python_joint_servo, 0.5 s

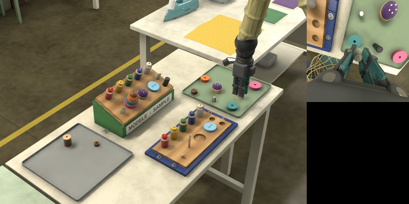R joints 150 17 -45 131 29 -20 -44, 397 -579 96, -1 0 -100, -49 -87 1, 18. Torso joints 658. Base. Camera 577 1019 1204, 9 -80 -60, -99 -11 0
arm.servo_j([2.625, 0.294, -0.787, 2.278, 0.499, -0.345, -0.773])
arm.gripper.move(0.018)
torso.move(0.658)
base.move(0.000, 0.000, 0.000)

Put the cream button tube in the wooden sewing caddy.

arm.servo_j([2.549, 0.150, -0.602, 2.263, 0.621, -0.376, -0.656])
arm.gripper.move(0.000)
